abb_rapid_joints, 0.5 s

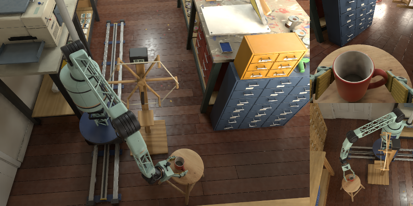R joints 57 88 75 -99 -52 22, 715 -575 506, 69 37 -63, 47 -88 0, 113. Torso joints 151. Camera 539 -1071 2117, 0 56 -83, 100 -4 -3
MoveAbsJ [57.0,88.2,74.7,-98.8,-51.6,22.0], vmax, fine, tool0;
g_MoveTo 113.2;
Set_torso [150.8];

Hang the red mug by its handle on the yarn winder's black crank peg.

MoveAbsJ [57.1,84.5,78.7,-98.6,-51.6,21.4], vmax, fine, tool0;
g_MoveTo 99.7;
